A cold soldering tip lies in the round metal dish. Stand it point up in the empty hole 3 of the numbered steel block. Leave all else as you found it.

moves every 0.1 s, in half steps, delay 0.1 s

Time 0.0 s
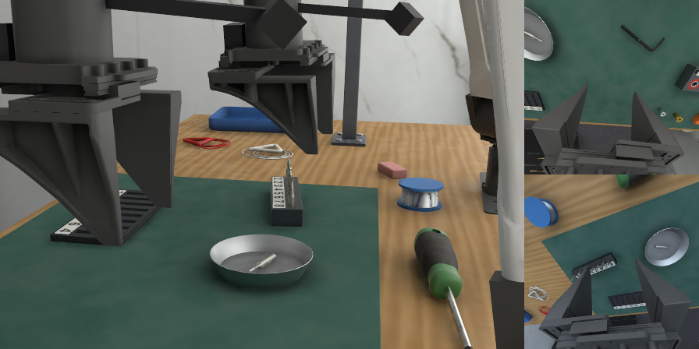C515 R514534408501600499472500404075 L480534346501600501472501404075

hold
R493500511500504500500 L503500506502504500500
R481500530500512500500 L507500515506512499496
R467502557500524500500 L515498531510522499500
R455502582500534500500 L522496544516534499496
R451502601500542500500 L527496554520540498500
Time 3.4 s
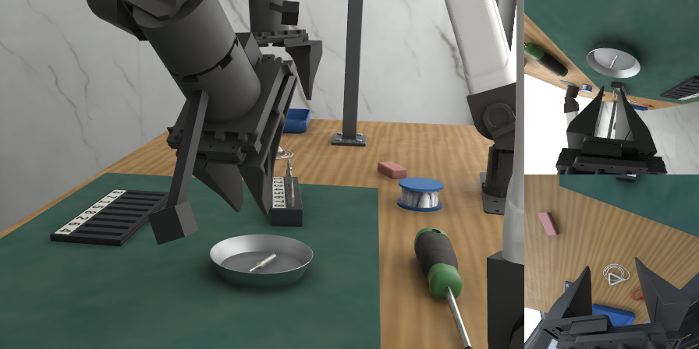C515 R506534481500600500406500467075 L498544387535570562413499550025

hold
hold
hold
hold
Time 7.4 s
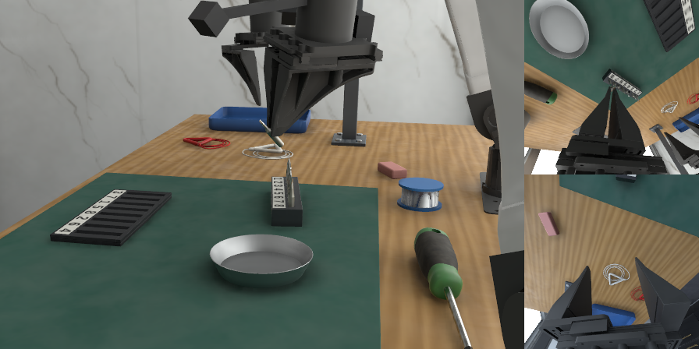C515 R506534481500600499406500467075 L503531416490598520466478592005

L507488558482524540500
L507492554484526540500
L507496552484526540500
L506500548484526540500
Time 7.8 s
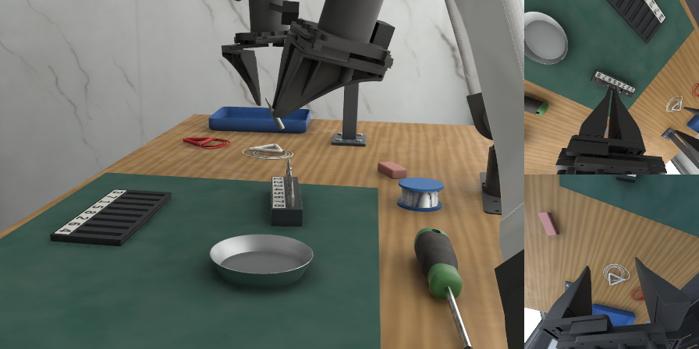C515 R506534481500600499406500467075 L504528425471595514484481597005

L506502544484526540500
L503504538484526540500
L503506534486524539500
L501510530486524541500
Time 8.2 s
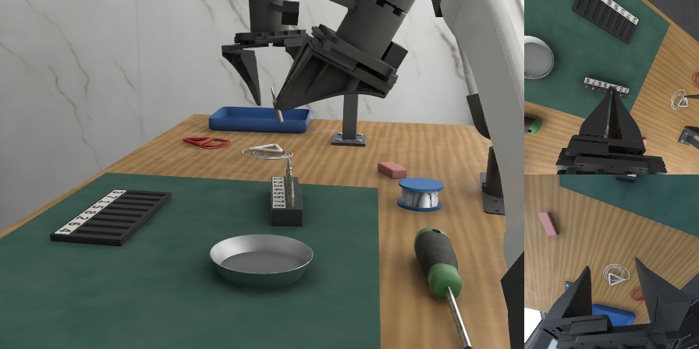C515 R506534481500600499406500467075 L505528432452587511502488599005

L499514530488524541500
L496528524487522537500
L498538518489516529500
L501538512494510519500
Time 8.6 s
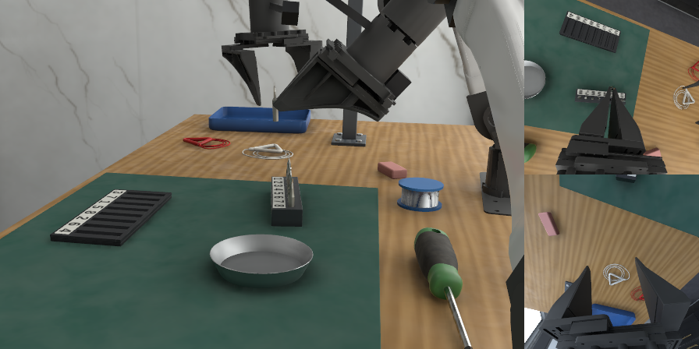C515 R506534481500600499406500467075 L504531437436575513516497599005

L505532510
L507530505
L506524503
L504520502
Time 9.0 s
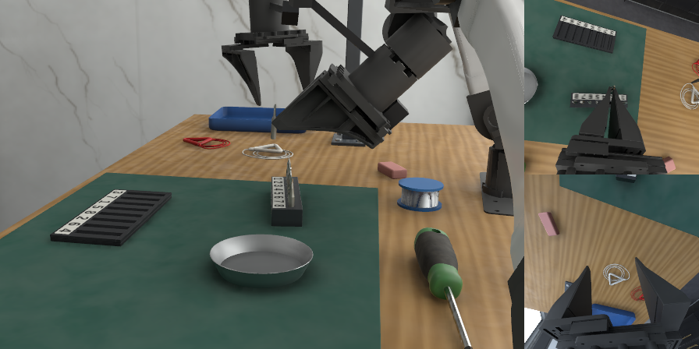C515 R506534481500600499406500467075 L504535438432572514518498598005

hold
hold
hold
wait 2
L511504505502506502500
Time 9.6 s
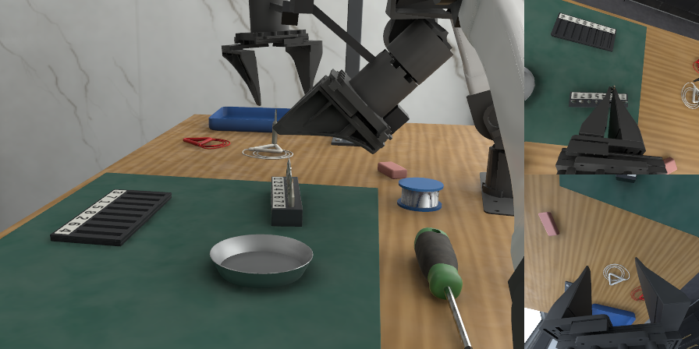C515 R506534481500600499406500467075 L504536438432572514519498598005

L517498512506508499500
R500500498 L523506514506510497500
L525514514506510495500
L523534508500510496500
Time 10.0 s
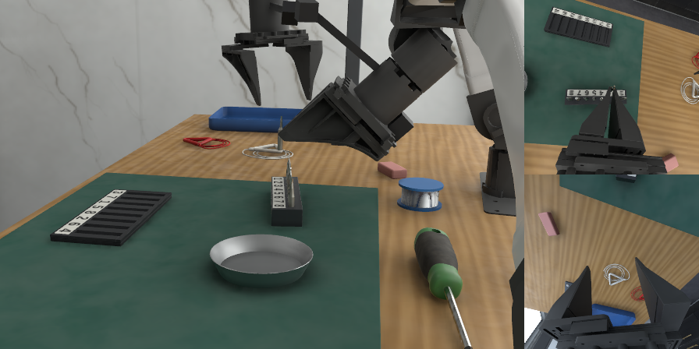C515 R506534481500600499406500467075 L507539440434573518523497597005

L518544504496508498500
L512544503494504499500
L508546501492502499500
L506548499
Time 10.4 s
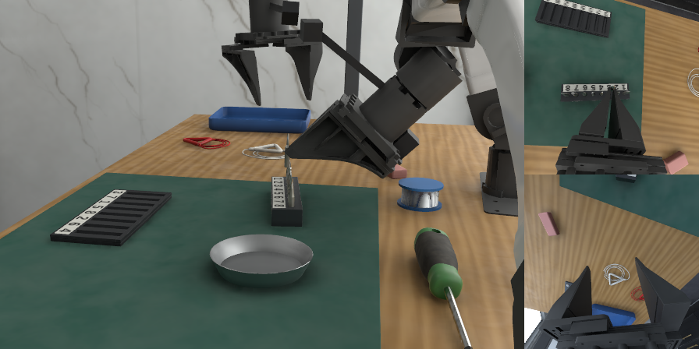C515 R506534481500600499406500467075 L508544440435573518525499597005

L506544501492502499500
L506534501
hold
hold
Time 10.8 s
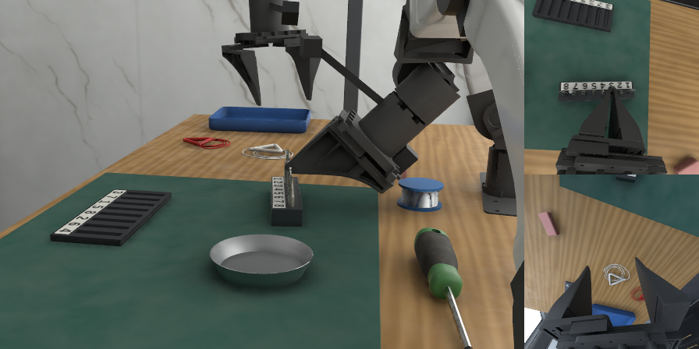C515 R506534481500600499406500467075 L508548440434574516525501597005

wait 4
L508518503
L512518505496504498500
L512518505
L510514503
L508512503
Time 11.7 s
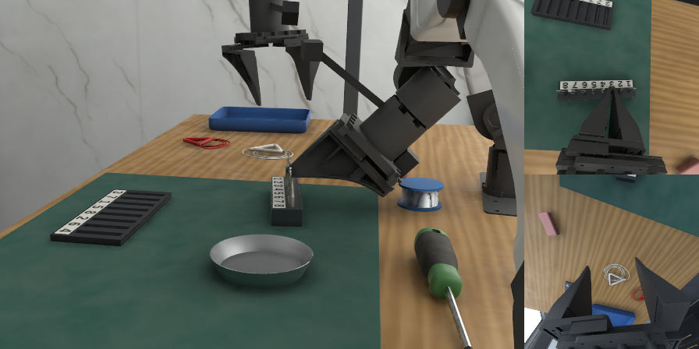C515 R506534481500600499406500467075 L509550440435574515526503597005

hold
L508514501
L508516501496502498500
L508520499
L510524499494502499500
L512532501496504498500
L514538501
L514542499498504498500
L512544497
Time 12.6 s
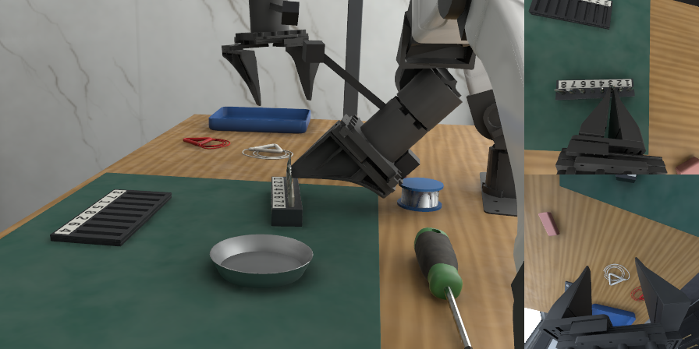C515 R506534481500600499406500467075 L510550440434573517526501597005

L510542497
L508538497
hold
hold
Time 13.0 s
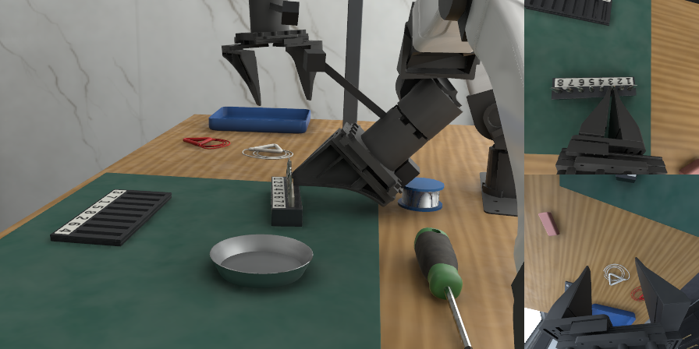C515 R506534481500600499406500467075 L509552440434573517526501597005

L510534497494502497500
hold
L508534497
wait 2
L510532497494502497510
L508530497496502496507
L508526497
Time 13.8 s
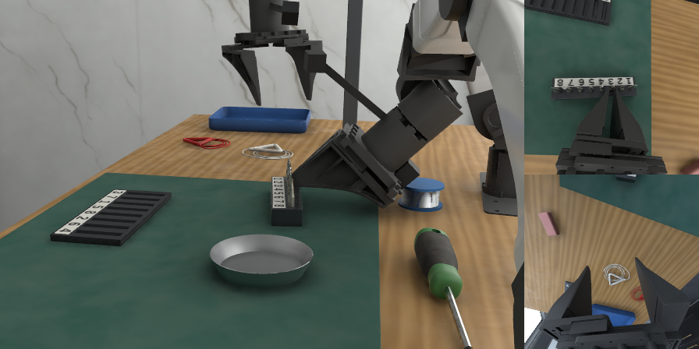C515 R506534481500600499406500467075 L509552440434573517526501597014

L508520497
L510504497
L514486497
L517462492
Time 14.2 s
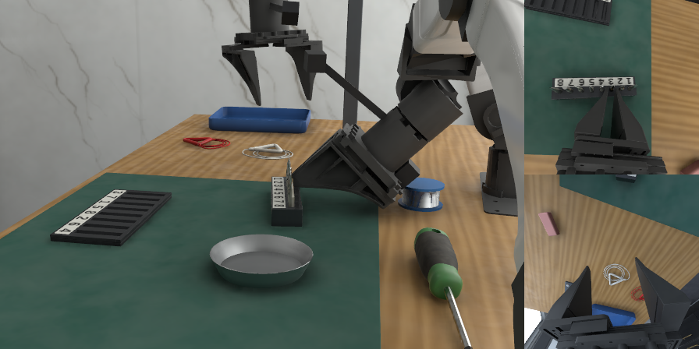C515 R506534481500600499406500467075 L510552440434573516526502596012

L519440490500502496533
L516426482
L512422477506500495540
L503434470504500496540
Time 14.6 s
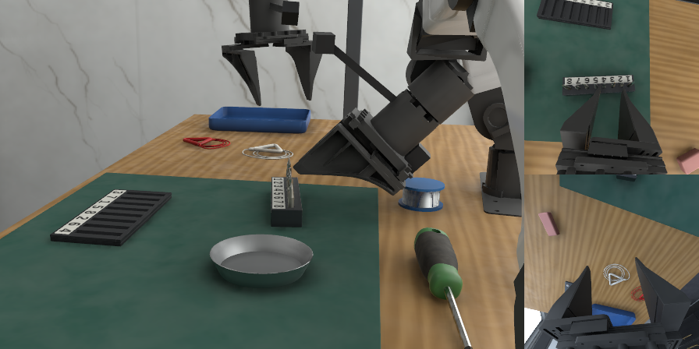C515 R507534481500600499406500467075 L512543438434573516527503596052

L499456470502500496523
L502478478
hold
L501496492
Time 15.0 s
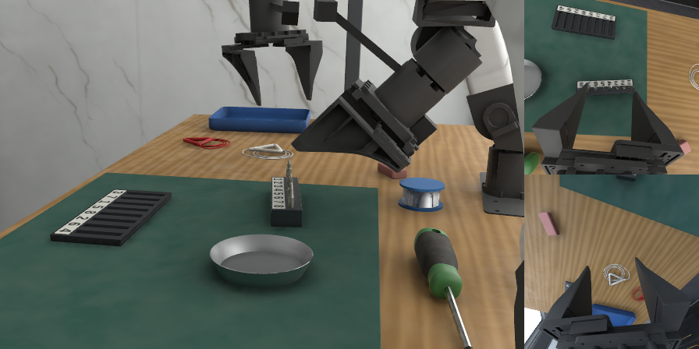C515 R507534481500600499406500467075 L511538435435574517527502596075

hold
L503496494500500498500
L504494496
hold
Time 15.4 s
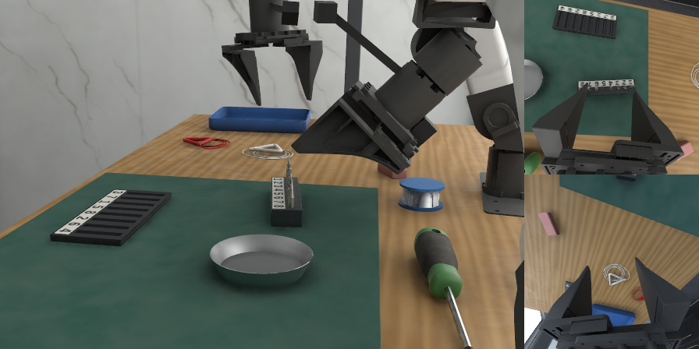C515 R507534481500600499406500467075 L511539434434574516527503596075

L502492496
hold
hold
hold
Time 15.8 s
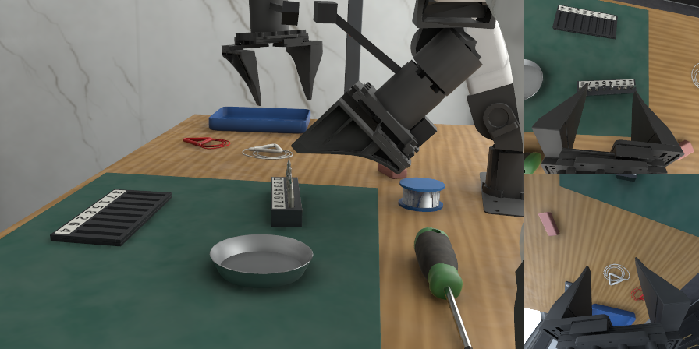C515 R507534481500600499406500467075 L511539434434574516527503596075

hold
hold
hold
hold
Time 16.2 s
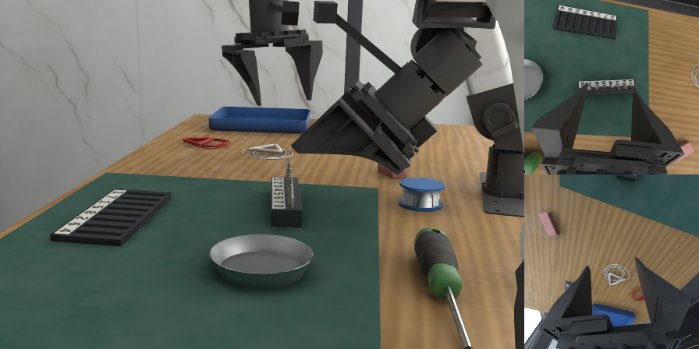C515 R507534481500600499406500467075 L511539434434574516527503596075

done
